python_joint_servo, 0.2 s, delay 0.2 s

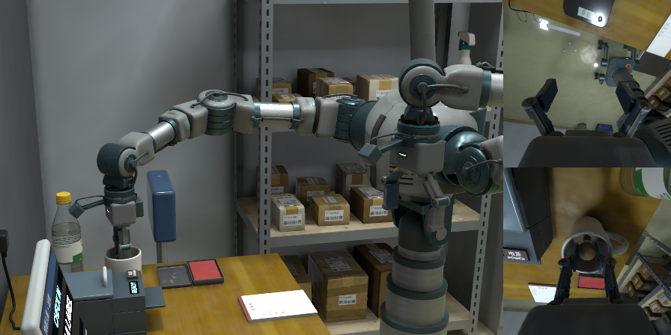R joints 105 22 -110 56 -75 80 -145, 661 -198 87, 0 -1 -100, -5 -100 1, 30. L joints 8 117 23 121 125 -93 38, 344 360 310, 0 0 -100, 0 -100 0, 96. Torso joints 251. Base. Camera 1029 1151 694, -43 -86 -28, -89 45 0
right.servo_j([1.824, 0.390, -1.916, 0.983, -1.312, 1.391, -2.538])
right.gripper.move(0.030)
left.servo_j([0.133, 2.045, 0.399, 2.115, 2.178, -1.630, 0.662])
left.gripper.move(0.096)
torso.move(0.251)
base.move(0.000, 0.000, 0.000)

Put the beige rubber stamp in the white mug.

right.servo_j([1.812, 0.383, -1.917, 0.968, -1.315, 1.384, -2.545])
right.gripper.move(0.020)
left.servo_j([0.129, 2.047, 0.400, 2.113, 2.179, -1.628, 0.661])
